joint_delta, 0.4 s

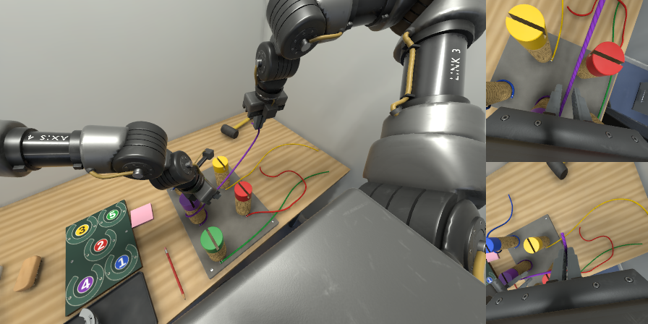R joints 139 46 -121 129 -74 13 -2, 465 -326 1114, 28 -5 -96, -17 -99 0, 5. L joints 104 -3 -107 110 -49 -6 -55, 406 -117 961, 8 -40 -91, -98 -21 1, 20. Torso joints 733. Base. Camera 117 -43 1427, 56 -36 -74, -54 -84 0

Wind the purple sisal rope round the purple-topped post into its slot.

R500500500500500500500496 L499499500499500500500496 B500500500
